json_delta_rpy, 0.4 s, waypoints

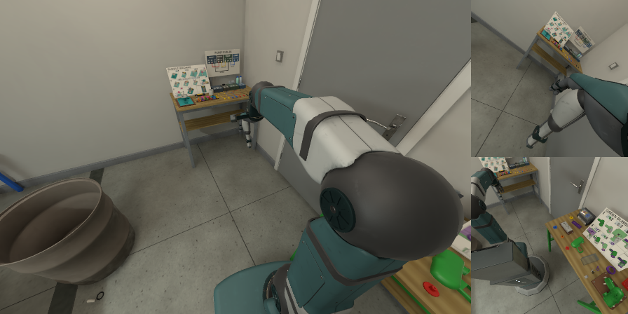R 552 4 278, 0 -1 -100, 100 -1 0, 96, tips 15 -12 123, 24 105 124, 6 106 125. Base. Head -12 41. Camera 24 156 645, 74 -15 -66, -20 -98 0

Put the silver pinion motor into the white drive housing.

{"arm": {"position": {"x": -1.0, "y": 1.1, "z": 0.9}, "rotation": {"roll": 0.0, "pitch": -0.1, "yaw": 0.0}, "index": {"index_x": -0.6, "index_y": 0.1, "index_z": 0.0}}, "base": {"forward": -49.4, "left": 0.1, "turn_left": -0.3}}
